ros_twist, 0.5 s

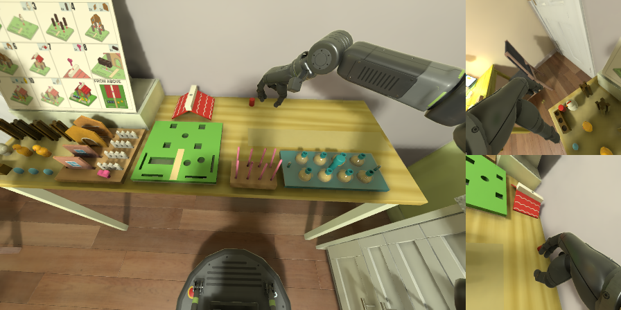R 642 -110 878, 15 -2 -99, 61 79 8, 35, tips 15 22 124, 24 72 125, 6 72 125, -10 40 66, -21 40 59. L 417 723 957, 0 0 -100, -8 -100 0, 96, tips 15 12 123, 21 -106 124, 4 -106 125, -13 -107 122, -28 -104 102. Base. Camera 165 4 1237, 57 2 -82, 2 -100 0

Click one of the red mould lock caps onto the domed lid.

right_twist: {linear: {x: 0.119, y: 0.087, z: -0.032}, angular: {x: -0.01, y: -0.06, z: -0.05}}
right_gripper: {position: 0.035}
right_thumb: {thumb_x: 0.000, thumb_y: 0.000, thumb_z: 0.000}
right_index: {index_x: 0.000, index_y: 0.000, index_z: 0.000}
right_middle: {middle_x: 0.000, middle_y: 0.000, middle_z: 0.000}
right_ring: {ring_x: 0.000, ring_y: 0.000, ring_z: 0.000}
right_little: {little_x: 0.000, little_y: 0.000, little_z: 0.000}
left_twist: {linear: {x: 0.000, y: 0.001, z: 0.000}, angular: {x: 0.00, y: 0.00, z: 0.00}}
left_gripper: {position: 0.096}
left_thumb: {thumb_x: 0.000, thumb_y: 0.000, thumb_z: 0.000}
left_index: {index_x: 0.000, index_y: 0.000, index_z: 0.000}
left_middle: {middle_x: 0.000, middle_y: 0.000, middle_z: 0.000}
left_ring: {ring_x: 0.000, ring_y: 0.000, ring_z: 0.000}
left_little: {little_x: 0.000, little_y: 0.000, little_z: 0.000}
cmd_vel: {linear: {x: 0.000, y: 0.000}, angular: {z: 0.000}}
